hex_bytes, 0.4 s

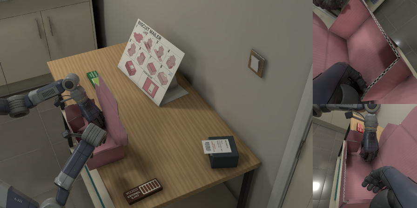R -263 1153 1063, -14 99 2, 0 -2 100, 50, tips 15 15 124, 21 79 125, 4 79 125, -12 80 121, -27 82 109. L -305 1256 1313, 9 97 23, -63 -13 77, 11, tips 14 -30 126, 20 -42 114, 4 -70 123, -12 -73 122, -28 -74 109. Base. Camera 2092, 0 65 76, 100 0 0

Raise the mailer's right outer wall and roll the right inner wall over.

87880D7F86D16DFCB37BD8008008008008008008008008008008008008008008007FE7FA7F7800800800FFF800800800800800800800800800800800800800800800800800800
